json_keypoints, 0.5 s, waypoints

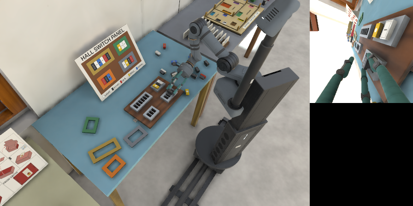R 248 443 1020, -48 82 -29, 82 31 -49, 51. Base. Camera -592 905 2219, 53 -22 -82, -36 -93 1
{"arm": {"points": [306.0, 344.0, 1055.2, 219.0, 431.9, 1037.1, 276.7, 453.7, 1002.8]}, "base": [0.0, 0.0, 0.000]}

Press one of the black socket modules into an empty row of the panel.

{"arm": {"points": [303.6, 346.7, 1041.0, 221.5, 435.8, 1016.0, 271.2, 453.1, 986.9]}, "base": [0.2, -0.2, 0.000]}
